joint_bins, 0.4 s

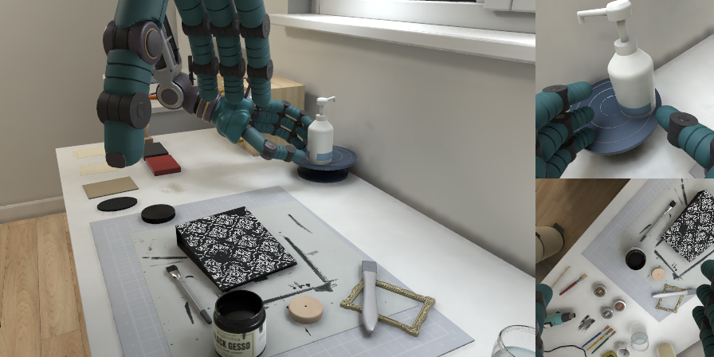R joints -38 57 -20 74 -2 59 -63, 737 144 353, 0 0 -100, 0 100 0, 202, tips 0 -119 232, 37 116 235, 0 116 235, -37 116 235. L joints 58 62 -6 86 -52 -55 87, 679 816 92, 90 23 -38, 16 -97 -20, 87, tips 0 59 232, 37 -56 234, 0 -56 234, -37 -57 234. Torso joints 211. Camera 964 -273 465, -30 87 -39, 95 32 0

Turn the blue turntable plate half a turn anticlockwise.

128 128 128 128 128 128 128 255 128 128 128 128 128 128 128 128 128 128 128 128 127 127 129 131 132 129 127 111 128 128 128 128 128 128 128 128 128 128 129 128 128
